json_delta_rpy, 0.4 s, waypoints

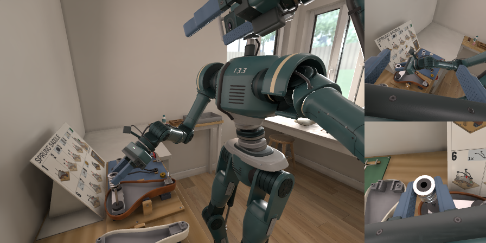R 566 34 166, 81 24 -54, 26 -97 -4, 30. L 348 245 549, 37 -87 -32, -92 -38 -2, 110. Base. Camera 539 553 480, -36 -89 -28, -92 38 -2

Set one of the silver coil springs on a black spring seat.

{"right": {"position": {"x": -0.7, "y": -1.6, "z": -18.8}, "rotation": {"roll": 0.1, "pitch": 0.0, "yaw": 0.1}, "grip": 0.18}, "left": {"position": {"x": -0.1, "y": -0.1, "z": -0.1}}, "base": {"forward": 0.1, "left": 0.0, "turn_left": 0.0}}
